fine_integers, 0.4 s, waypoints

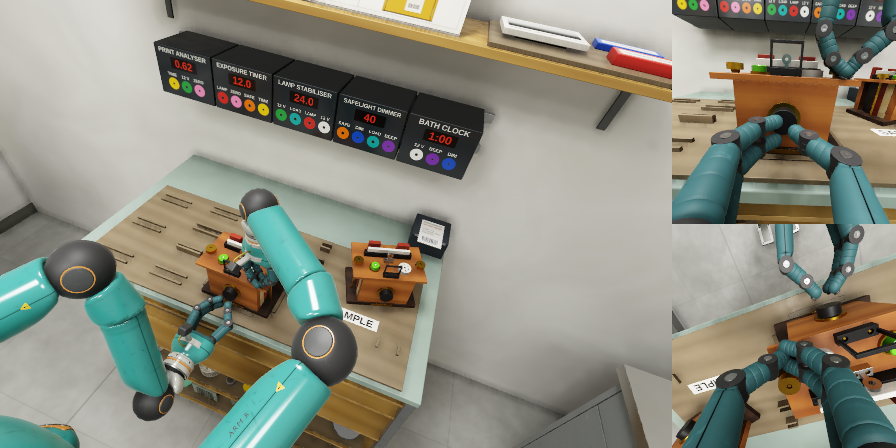R 573 -130 146, 1 0 -100, 26 97 1, 0, tips 0 -3 144, 12 3 145, -12 5 146. L 516 -53 73, 100 2 0, 2 -100 0, 5, tips 0 13 146, 12 -10 147, -12 -9 147. Base. Camera 130 -387 823, 72 17 -68, 34 -93 13
57307,-13038,14617,4074,31053,64,0,0,-261,14409,1152,271,14549,-1151,455,14554,51637,-5279,7300,-22117,-210,-22124,549,0,1305,14640,1152,-973,14713,-1151,-935,14668,0,0,0

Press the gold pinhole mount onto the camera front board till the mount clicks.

57499,-13095,14517,4074,31053,64,0,0,291,14183,1151,-259,14413,-1151,89,14401,51797,-5257,7221,-22136,-208,-22098,434,0,1220,14605,1152,-968,14694,-1152,-931,14721,0,-1,-1
